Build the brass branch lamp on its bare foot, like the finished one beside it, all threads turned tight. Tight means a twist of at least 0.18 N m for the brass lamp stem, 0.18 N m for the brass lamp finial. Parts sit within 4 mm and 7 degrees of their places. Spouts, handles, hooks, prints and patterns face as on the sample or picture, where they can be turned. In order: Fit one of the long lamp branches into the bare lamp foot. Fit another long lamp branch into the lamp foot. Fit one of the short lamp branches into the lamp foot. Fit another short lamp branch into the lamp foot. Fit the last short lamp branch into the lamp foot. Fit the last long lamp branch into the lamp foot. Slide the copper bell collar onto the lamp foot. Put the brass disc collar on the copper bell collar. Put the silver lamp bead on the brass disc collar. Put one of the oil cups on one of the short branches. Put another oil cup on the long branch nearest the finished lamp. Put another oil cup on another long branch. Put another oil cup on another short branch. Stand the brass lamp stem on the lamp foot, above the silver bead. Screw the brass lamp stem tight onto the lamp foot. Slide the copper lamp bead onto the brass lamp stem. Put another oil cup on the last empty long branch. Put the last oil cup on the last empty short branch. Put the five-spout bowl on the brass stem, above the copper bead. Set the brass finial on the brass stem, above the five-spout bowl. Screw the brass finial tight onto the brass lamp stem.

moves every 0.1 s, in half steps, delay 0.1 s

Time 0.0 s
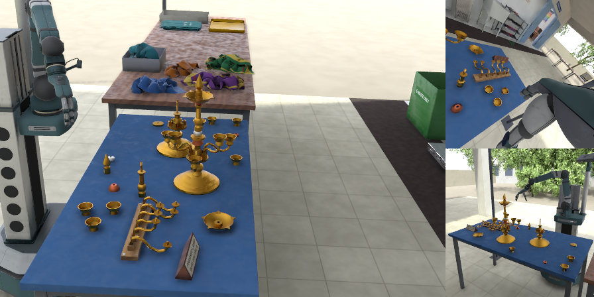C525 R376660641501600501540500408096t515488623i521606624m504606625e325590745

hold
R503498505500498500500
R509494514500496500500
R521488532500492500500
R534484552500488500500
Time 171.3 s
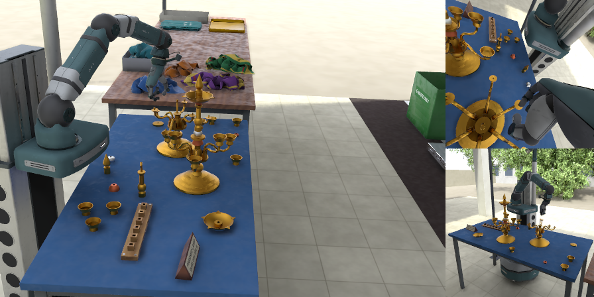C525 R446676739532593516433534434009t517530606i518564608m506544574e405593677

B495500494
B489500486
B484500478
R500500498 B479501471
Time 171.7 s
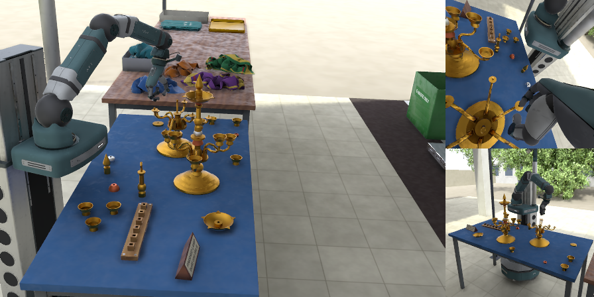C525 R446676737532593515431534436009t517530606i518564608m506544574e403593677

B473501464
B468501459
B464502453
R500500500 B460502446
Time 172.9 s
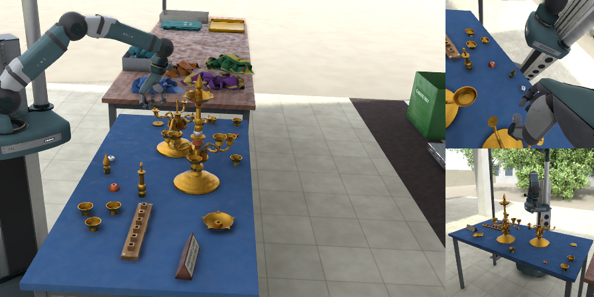C525 R443676709535593496408534481009t517530606i518564608m506544574e377593679

B438505420
B438505420
B438505420
B439505421
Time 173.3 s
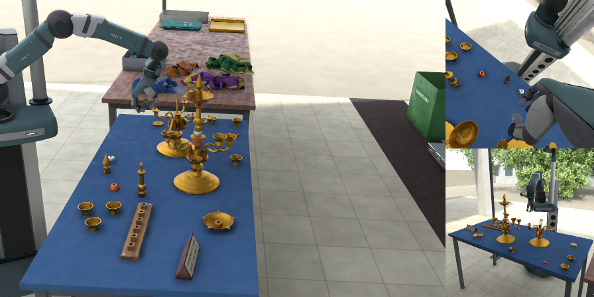C525 R436676697533593487406534505009t517530606i518564608m506544574e364593685

B440505422
B442505425
B444505428
B447504432
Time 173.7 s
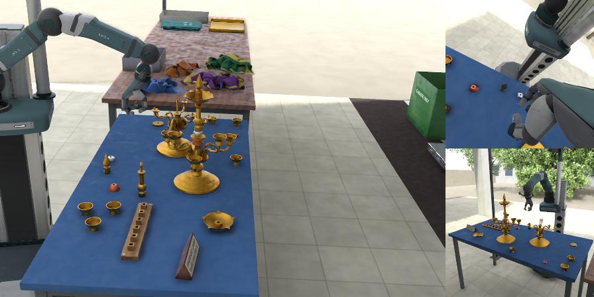C525 R427676688529593479410534527009t517530606i518564608m506544574e354593693

B450504437
B454504441
B458503446
R500500500 B462503453
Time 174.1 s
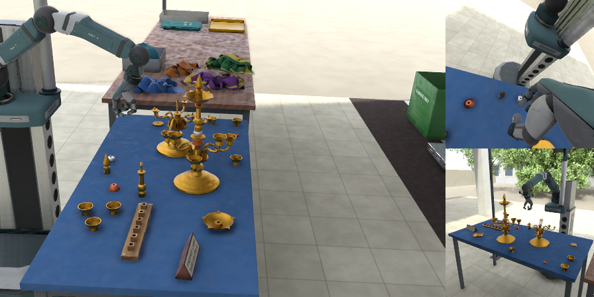C525 R418676682524593474417534545009t517530606i518564608m506544574e348593702

B466503458
R500500502 B471502465
B477502474
B482501481
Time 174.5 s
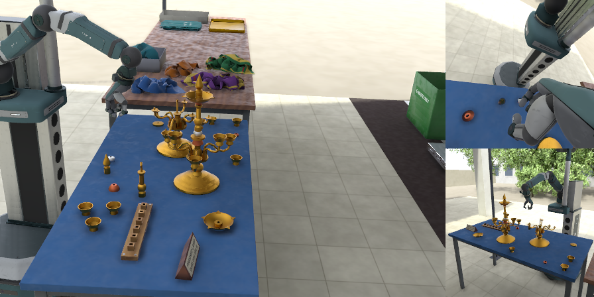C525 R411676679521593471424534555009t517530606i518564608m506544574e344593709

B487501487
R500500502 B492501492
hold
B500501505
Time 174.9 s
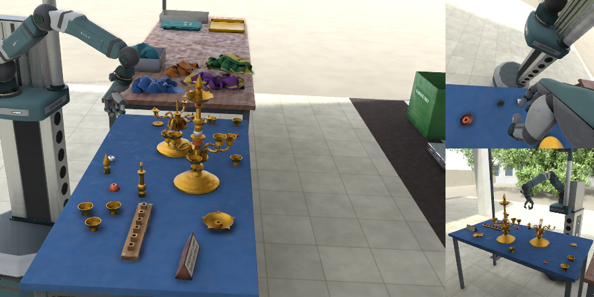C525 R410676680520593470426534558009t517530606i518564608m506544574e344593712

B500501516
B500501528
B500501540
R500500502 B500501550
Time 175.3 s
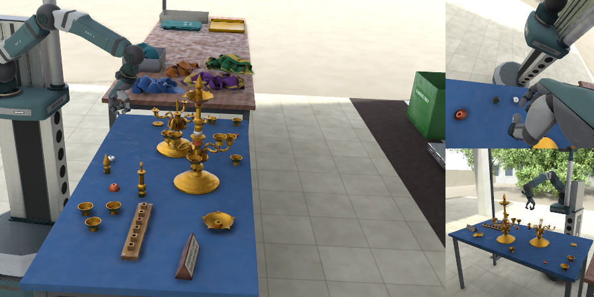C525 R414676688522593472422534553009t517530606i518564608m506544574e345593715

B500501559
R501498504 B500501566
B500501571
B499501574
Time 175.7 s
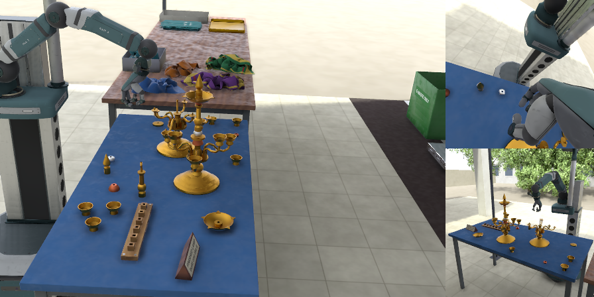C525 R424676713526593476414534538009t517530606i518564608m506544574e351593726

B499501575
B499501575
R500500500 B499501573
B499501568
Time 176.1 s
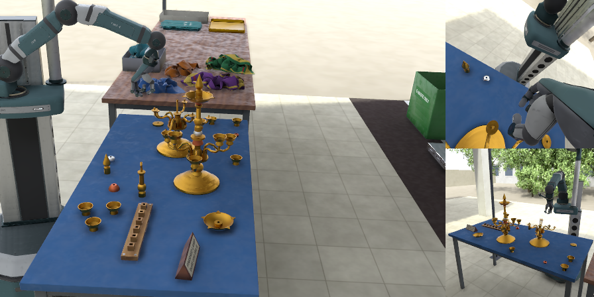C525 R429676746531593483407534517009t517530606i518564608m506544574e355593741

B499501562
B499501554
B499501544
R500500498 B499502533
